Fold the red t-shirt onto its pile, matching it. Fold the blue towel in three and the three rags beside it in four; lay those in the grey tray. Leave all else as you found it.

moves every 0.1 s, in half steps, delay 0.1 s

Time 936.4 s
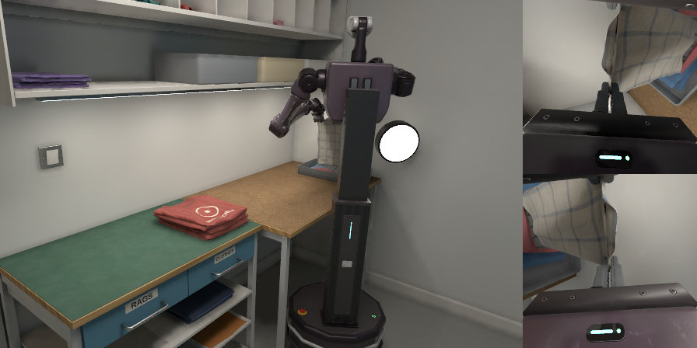C516 R623589849534551579520414547003e653505785 L597589860533550580480586454004e523585747

B454519505
R506506510 B463515504
B477509502
L510506514 B491503501
hold
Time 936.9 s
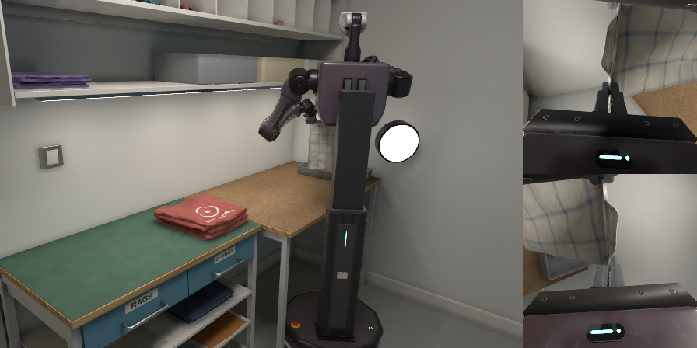C516 R609588824533550580519413546003e642505764 L582588835532549581481587455004e513585725

hold
hold
hold
hold
hold
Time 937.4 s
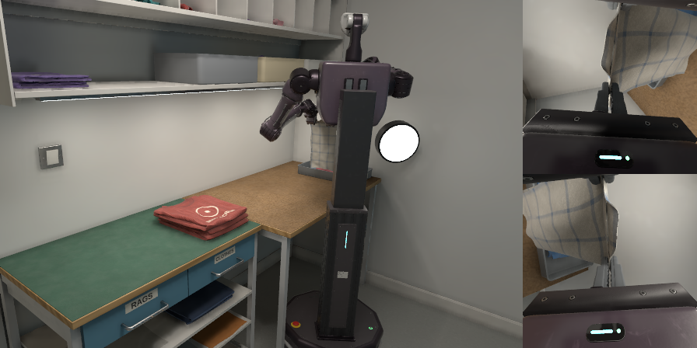C516 R610589827532550580519414547003e642505764 L584589838532550580481587454004e513585724

hold
hold
hold
hold
R500496494
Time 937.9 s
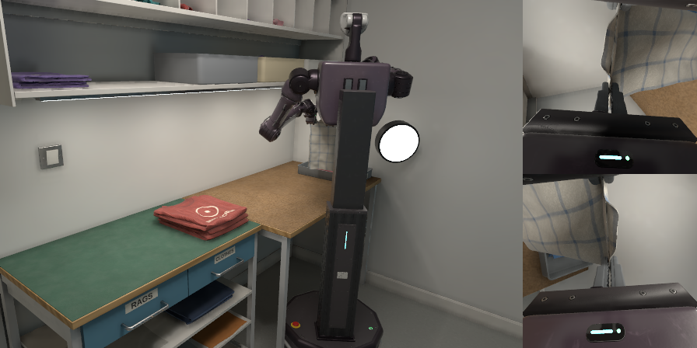C516 R610589826533550580519413546003e641505764 L584589837532550580481587454004e513585724

hold
hold
hold
hold
hold
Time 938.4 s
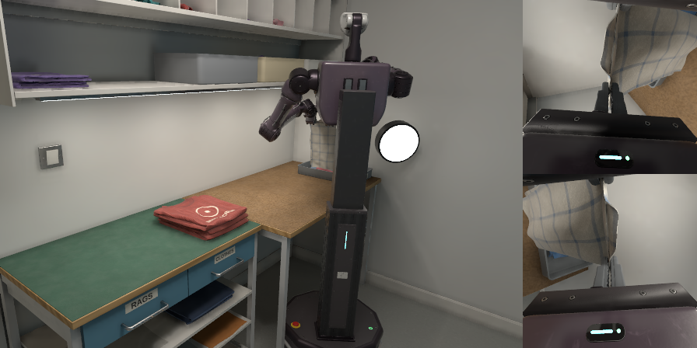C516 R610588826533550580519413546003e641505764 L583588836532550581481587454004e513585724

hold
hold
hold
hold
hold
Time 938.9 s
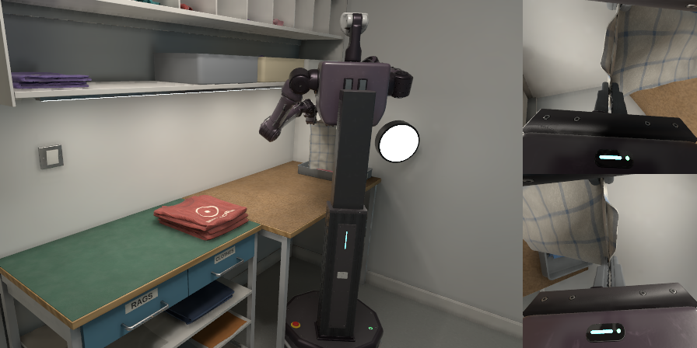C516 R610588826533550580519413546003e641505764 L583588836532550581481587454004e513585724

hold
hold
hold
hold
hold
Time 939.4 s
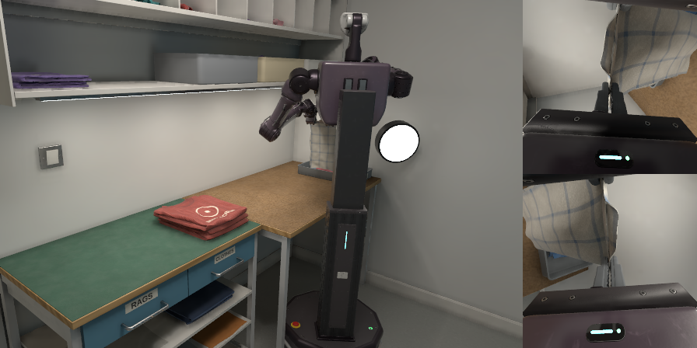C516 R610589826533550580519413546003e641505764 L583589837532550581481587454004e513585724

hold
hold
hold
hold
hold
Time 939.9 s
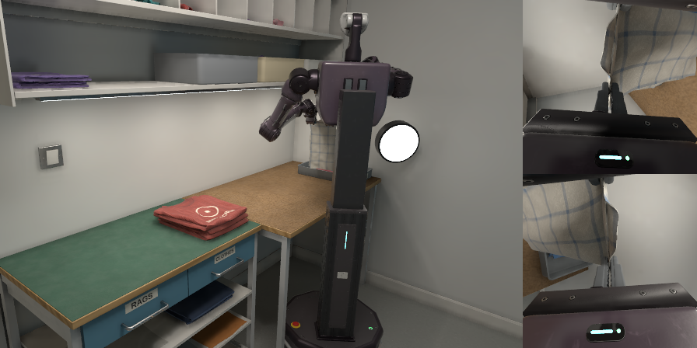C516 R610588826533550580519413546003e641505764 L583588836532550581481587454004e513585724

hold
hold
hold
hold
hold
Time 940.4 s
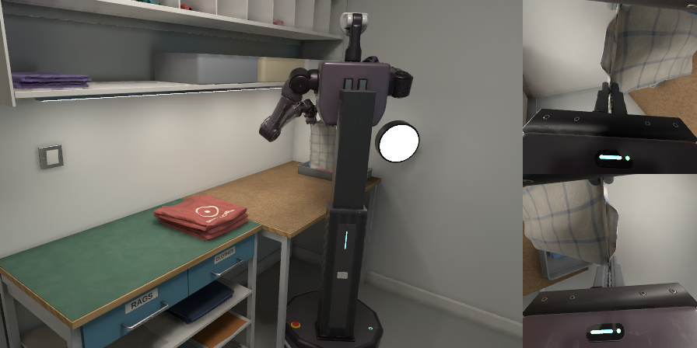C516 R610588826533550580519413546003e641505764 L583588836532550581481587454004e513585724

hold
hold
hold
hold
hold
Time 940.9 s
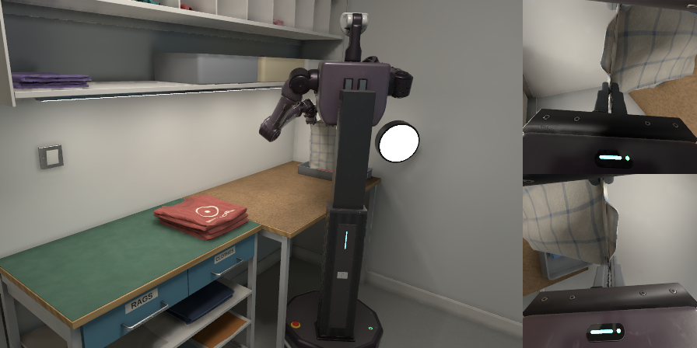C516 R610588826533550580519413546003e641505764 L583588836532550581481587454004e513585724

hold
hold
hold
hold
hold
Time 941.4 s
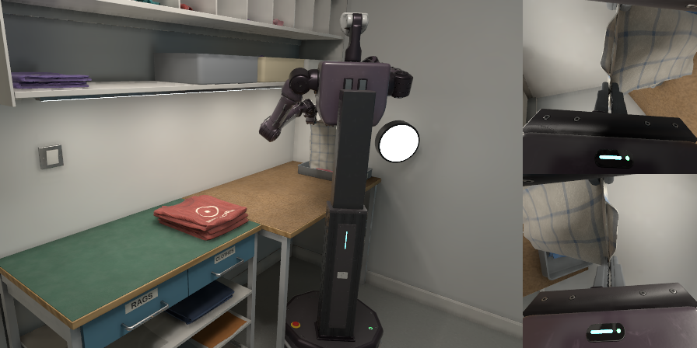C516 R610588826533550580519413546003e641505764 L583588836532550581481587454004e513585724

hold
hold
R502508496e500512500 L502506496e502508504
R502524496e500528500 L502522496e502524504
R502538498e500542500 L502538498e502538504
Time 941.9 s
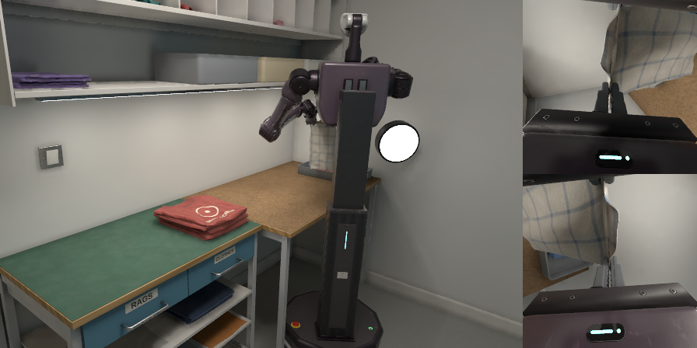C516 R610590826533550580519413546003e641506764 L583590836532550581481587454004e513586724

R504546498e500548502 L502548500e502542502
R504548498e500550502 L502548498e502540500
R502540498e500544502 L502540496e502538502
R502536496e500540500 L502536496e502538504
R502528496e502534500 L502528498e504538508
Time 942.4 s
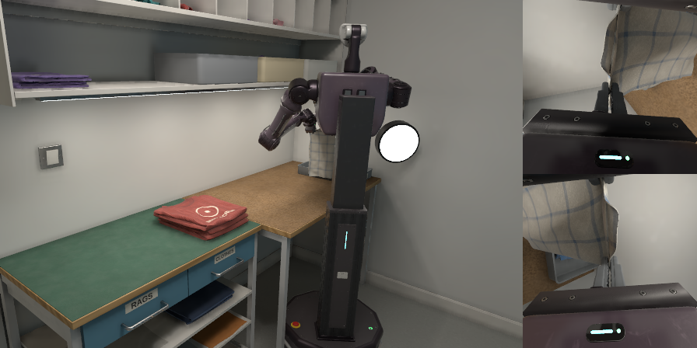C516 R610603826533550580519413546003e641518764 L583603836532550581481587454004e512597723

R502514496e504522498 L502514498e506528508
hold
R504498498
hold
hold
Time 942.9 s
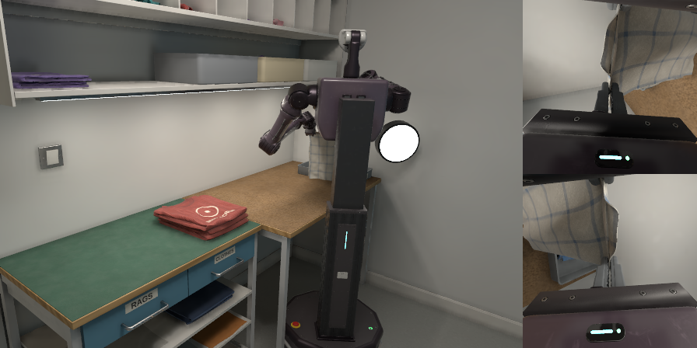C516 R610606826533550580519413546003e641522764 L583605836532550581481587454004e513602724

hold
hold
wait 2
R504504500 L504504502
R508510506500502500500 L508510508500502500500
R510516512500504500500 L512514516500504500500
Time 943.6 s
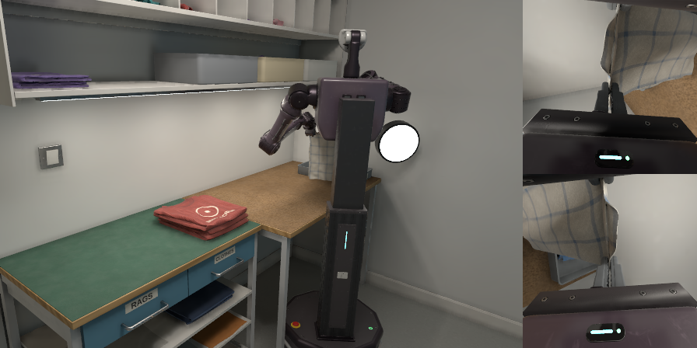C516 R610607826533550580519413546003e641523764 L584607837532550580481587454004e513602724

R512520516500506500500 L514520522500506500500
R514524520500506500500 L514524526500506500500
R514526522500506500500 L516528528500506500500
R516526522500506500500 L520524530500508500500
R518524522500508500500 L522522530500508500500
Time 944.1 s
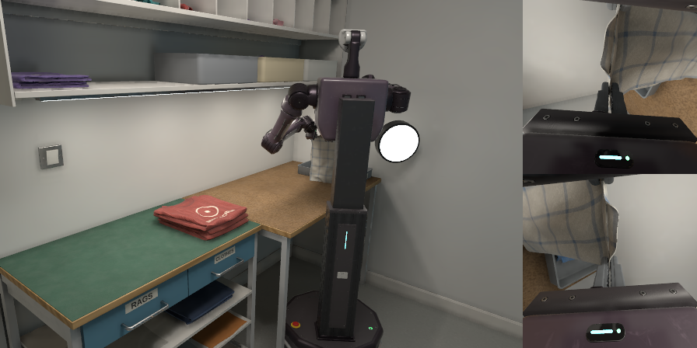C516 R613613832538550578521413545003e640528765 L588613844537550578478587455004e516602728

R518522522500510502500 L522522530500508500500
R518520520502510502500 L522522530500510500500
R518518518502508500500 L520518526500508500500
R514514516500506500500 L516514520500506500500
R510510510500504500500e504524500 L512510514500506500500
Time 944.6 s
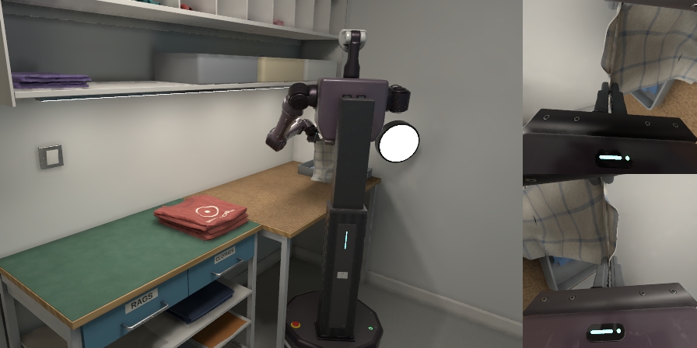C516 R618619839544550575525413543003e639535765 L593620853543550575475586456004e522600735

R508506504500504500500e506524500 L508506508
R506504500
hold
L502496498
hold
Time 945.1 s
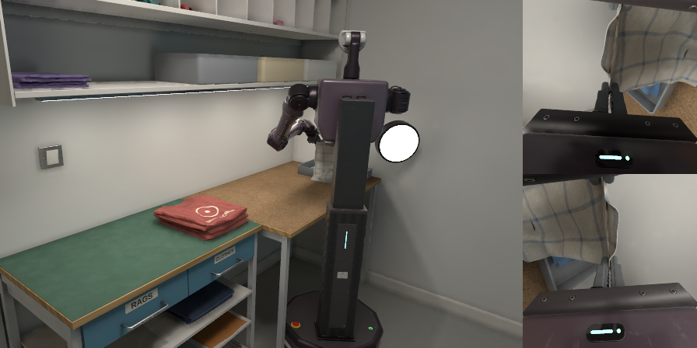C516 R619621840545550574526413543003e639539766 L594621855545550574474586457004e523600738

hold
hold
hold
hold
B505498500
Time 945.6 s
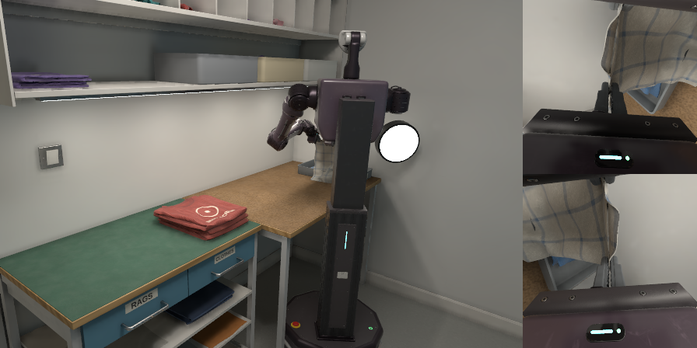C516 R619621840545550574526413543003e639539766 L594621855545550574474586457004e524600738

B514494499
B523490498
R508504506 B531487496
B537485496
B539484496
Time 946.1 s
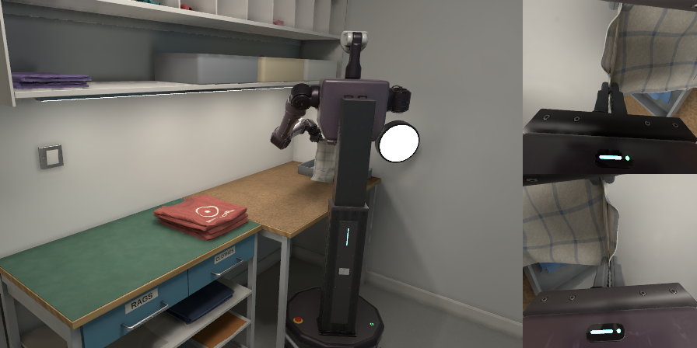C516 R625621851546550573526413542003e644539774 L601621866546550574474586457004e528600748

B539483496
B537484496
B532487497
B524490497
B516493498
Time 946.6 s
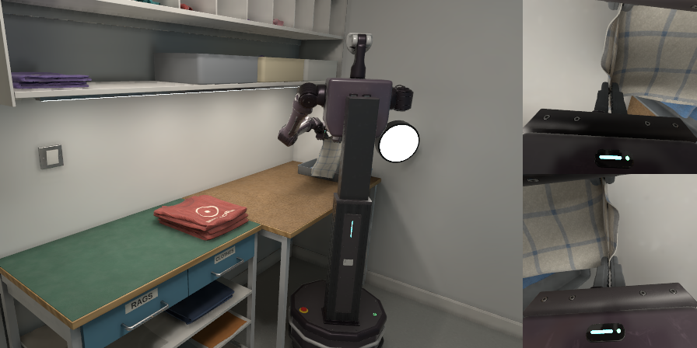C516 R637621871547550573527413542003e654539794 L613621886546551573473586457004e538600769

hold
hold
hold
hold
hold
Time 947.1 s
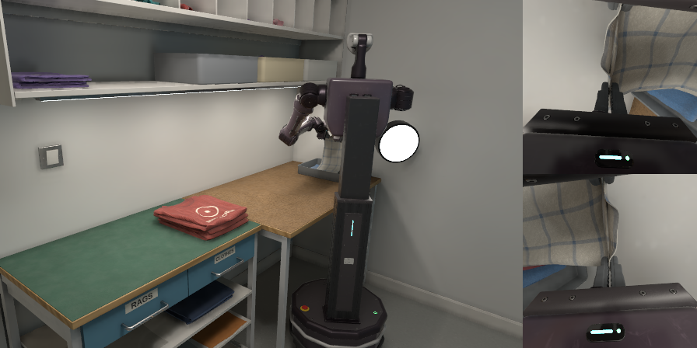C516 R638620872547550573527413542003e657538798 L614620887547550573473587458004e540600772

hold
hold
hold
hold
hold
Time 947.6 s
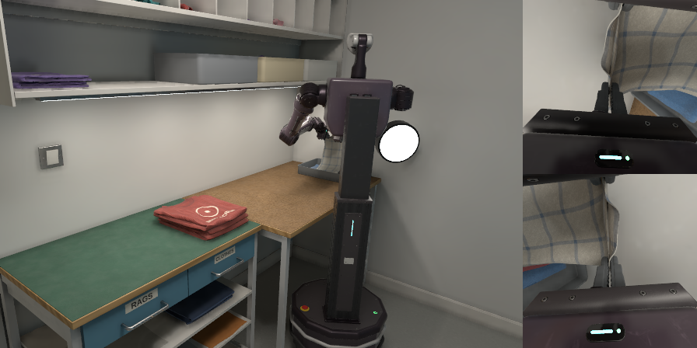C516 R638621873547550573527413542003e657539798 L614621889547550573473586457004e540600773

hold
hold
hold
R504498500 L506498502
R506498504e506510502 L508498504
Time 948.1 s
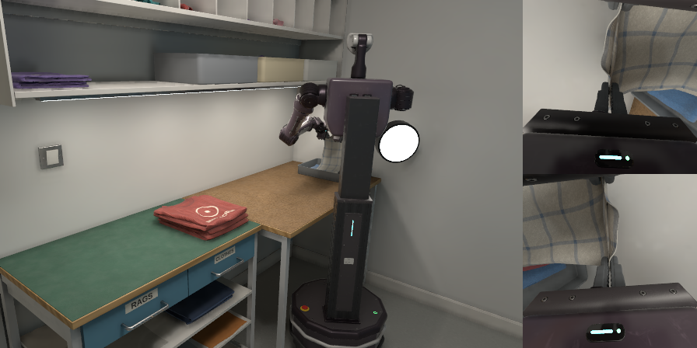C516 R638621873547550573527413542003e657539798 L614621889547550573473586457004e540600773

R510498508e512514506 L510498508
R512500512e512514506 L512498512500502500500
R515500513500502500500e504512504 L513498516
R515498515e504510500 L513498518502502502500
R515496515500502502500e508508502 L515498517502502502500
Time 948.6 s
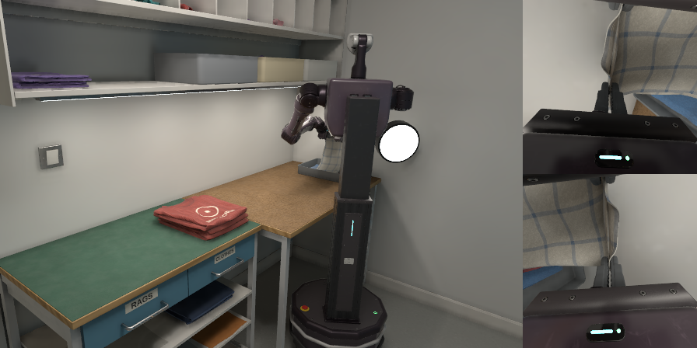C516 R641621877548550572527413542003e659541798 L617621892547550572473586458004e543599776

R515498515502502502500e508512502 L515496517500502500500e521484523
R513498514e506512500 L513498514500502500500
R512498510500502500500e504512502 L512496512
R510500506e502510500 L508500506
R506498504e502508502 L504496504
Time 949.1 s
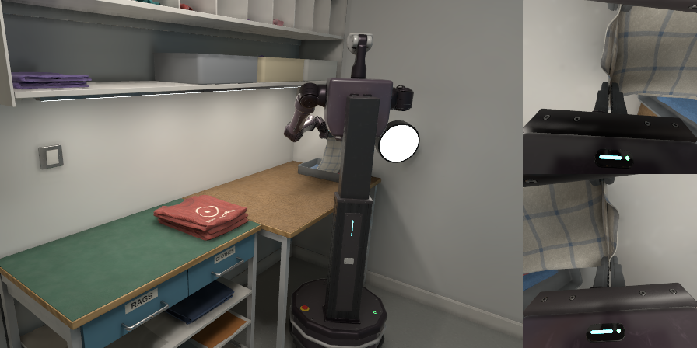C516 R644621881549550571528413542003e661543799 L620621897548550572472587459004e547596780

hold
R502498496 L502500498
hold
hold
hold
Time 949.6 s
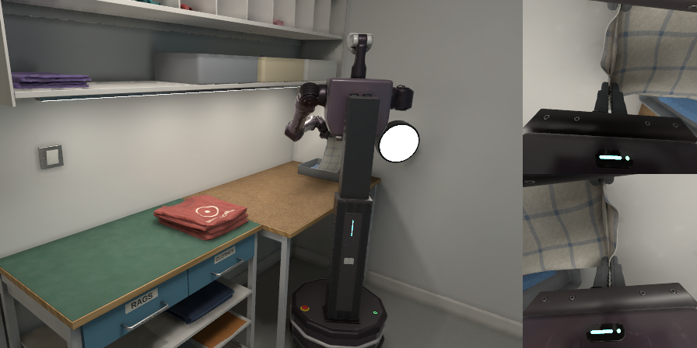C516 R644621882549550572528413541003e662543799 L621621898548550572472587459004e548595781

hold
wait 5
R504504498 L502504500500502500500
R506512500 L504512502
R508522502500502500500 L508520504
R508528504e500536498 L510526506
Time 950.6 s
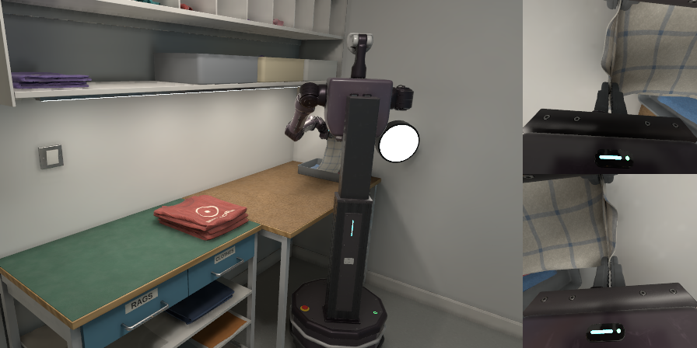C516 R645623882549550572528413541003e662544799 L621623898549550571472587459004e549595781

R510532506 L510532508502502502500
R512536506502502500500 L510534508
R508538502e492542492 L508536504500502500500
R504538496500502502500e494540492 L504538498500502500500
R504532494500504502500e490532492 L502534494
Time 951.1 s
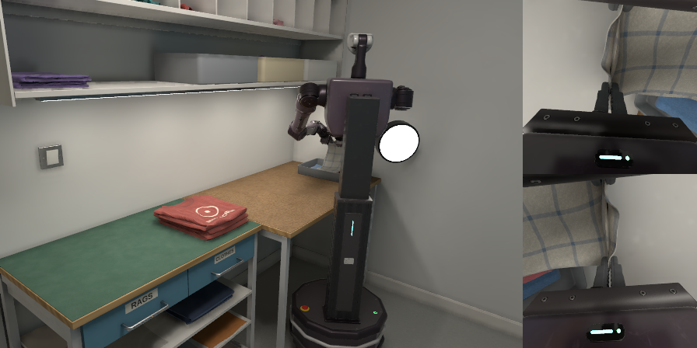C516 R646632884550549571528413541003e661553798 L624632901550550571471587459004e553594783

R502526494e490534490 L502528494500502500500
R502520494e496528492 L502520496
R502514496e498520494 L502512498
hold
L500500496
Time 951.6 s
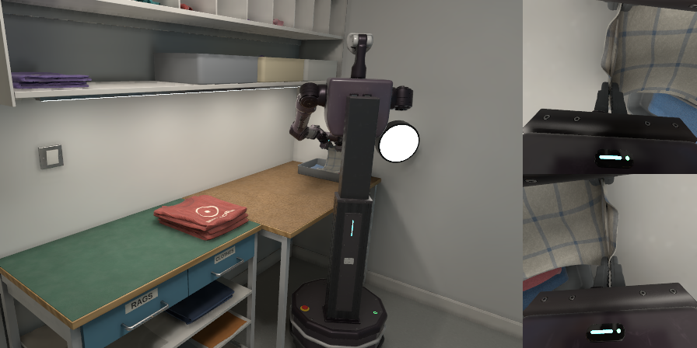C516 R647640884551550570530413540003e661560796 L624640901551550570471587460004e555594783

R502496496
hold
R502498496
hold
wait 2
R498502490498500502500 L498502490498500502500
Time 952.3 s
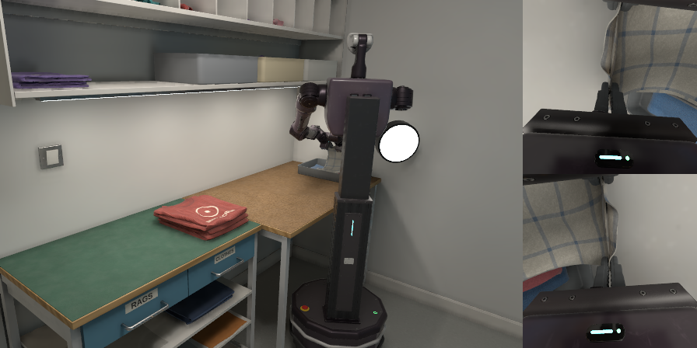C516 R647640884551550570530413540003e661560796 L624640900551550570471587460004e555594783

R493508482494500504500 L493506484496500504500
R491512474492502506500 L489512476492500506500
R487516469490502508500 L485516471488500508500
R480516463486500509500 L481514465488500508500
R480514461486500509500 L476514459488502510500
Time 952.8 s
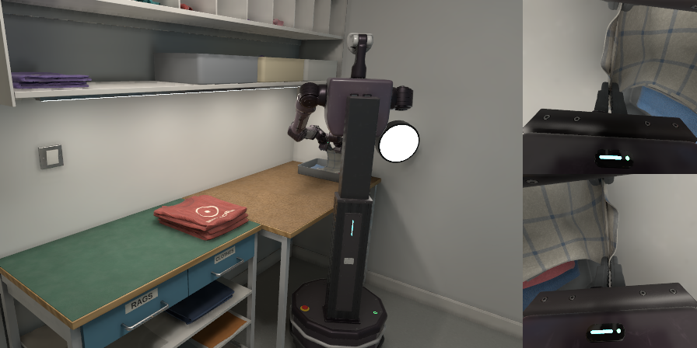C516 R644643878548557566534418546003e662561796 L621643895548557566466582454004e552595781

R478514459486500511500 L476516459486500511500
R478518459484500511500 L476518461484500511500
R478522461484500511500 L478520461484500511500
R480524461484500511500 L478522463486500511500
R482528463484500511500 L481528465484500511500
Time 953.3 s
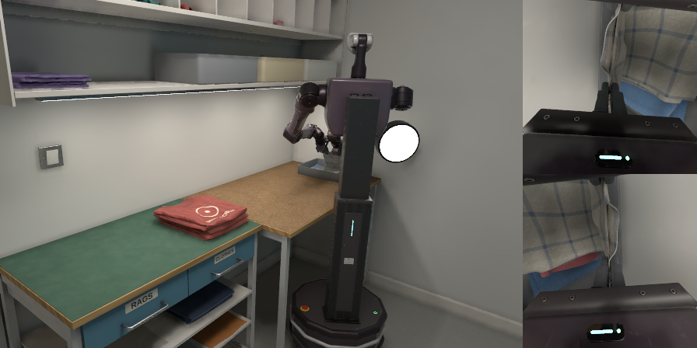C516 R637649868542570557541429557003e664561796 L614649885542570558459571444004e546598778

R483530467484502513500 L483532467484500513500
R485528471486502511500 L485528471486500513500
R489524476488500508500 L487524475488500508500
R491518480490498506500 L491518482490500506500
R495510486494500504500 L494512488492500504500
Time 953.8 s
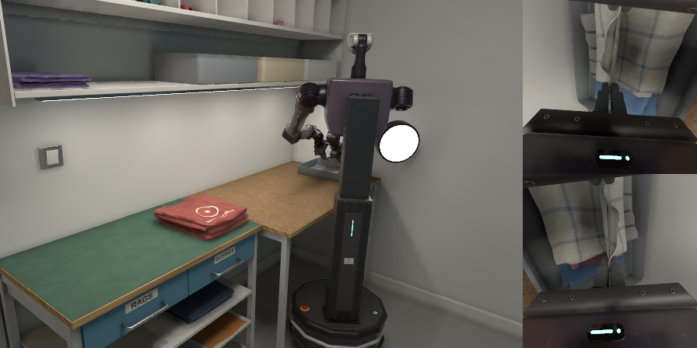C516 R632657861535581548548441565003e665564795 L609657877535580548452560435004e545598777

hold
R502500496500500502500
hold
L502498496
hold
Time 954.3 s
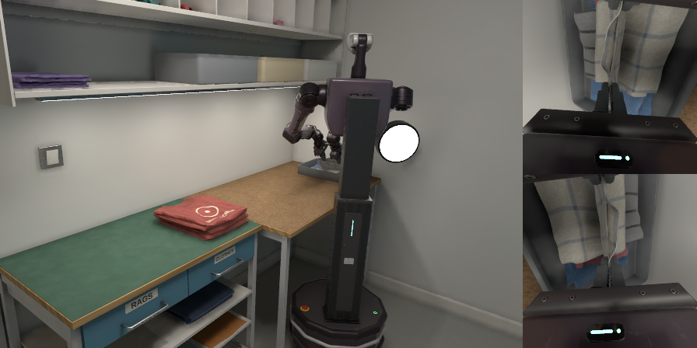C516 R632658860534582546549443566003e666565795 L609658877534582546452558434004e545598777

hold
L500498498
R502498498
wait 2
R500502494498500500500 L500502494500500502500
R498506490498500502500 L498506490498500502500
R495510486496500502500 L493510486496500504500
